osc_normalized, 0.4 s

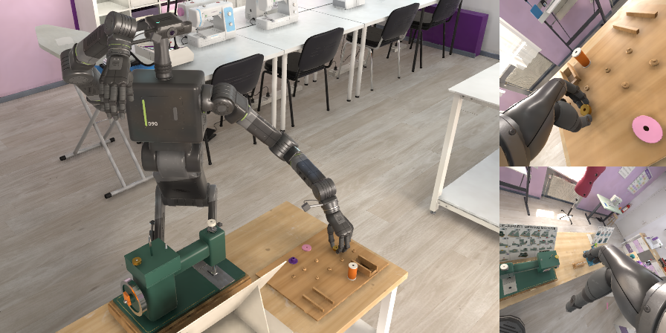R 503 9 667, 0 0 -100, 100 0 0, 96, tips 15 -12 123, 21 106 124, 4 106 125, -13 107 122, -28 104 102. L 316 662 24, 0 0 -100, -78 -62 0, 20, tips 15 -28 125, 24 -63 126, 6 -63 126, -10 -40 66, -22 -39 60. Base. Camera 1805 440 1280, -85 -5 -52, -6 100 -1

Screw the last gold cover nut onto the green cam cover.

[0.000, 0.000, 0.000, 0.000, 0.000, 0.000, -1.00, 0.000, 0.000, 0.000, 0.000, 0.000, 0.000, 0.000, 0.000, 0.000, 0.000, 0.000, 0.000, 0.000, 0.000, 0.000, 0.000, 0.000, 0.000, 0.000, 0.000, 0.000, 0.94, 0.002, -0.053, -0.020, -0.005, 0.038, -0.011, 0.000, 0.021, -0.013, 0.000, 0.000, -0.019, 0.005, 0.000, -0.019, 0.000, 0.000, 0.000]
